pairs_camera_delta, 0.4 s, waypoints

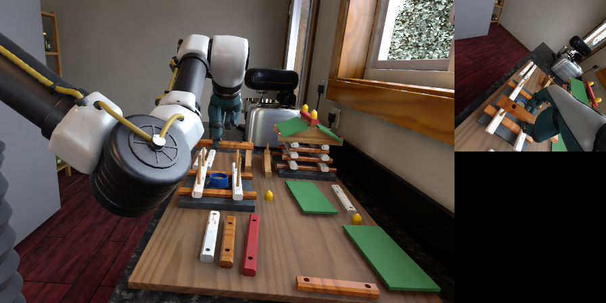R -27 -25 729, -6 96 28, -5 -28 96, 18, tips 15 28 124, 23 61 125, 7 61 125, -10 43 56, -22 42 51. Base. Camera 366, 6 -96 -28

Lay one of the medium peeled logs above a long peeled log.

position x=+1 y=+16 z=+10 rotation rx=+1.1 ry=+2.8 rz=+1.3 grip=-15 thumb thumb_x=+2 thumb_y=+23 thumb_z=-7 index index_x=-2 index_y=-11 index_z=-4 middle middle_x=-1 middle_y=-11 middle_z=-5 ring ring_x=+0 ring_y=+0 ring_z=+0 little little_x=+0 little_y=+0 little_z=+0 | base forward=+0 left=+0 turn_left=+0.0
